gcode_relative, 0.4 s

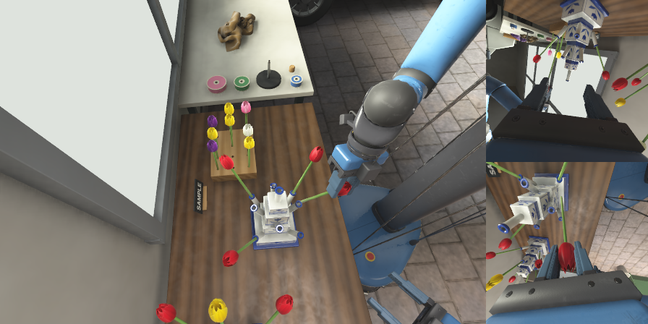R 417 -17 1089, 23 22 -95, -97 8 -22, 30. L 406 203 994, 35 -92 -15, 93 36 -4, 67. Base. Camera 665 121 1618, -11 -48 -87, -94 33 -7

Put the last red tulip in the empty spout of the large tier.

T1 G91 G1 X7.2 Y87.1 Z-22.4 A-9.6 B-0.5 C5.8 S27.9
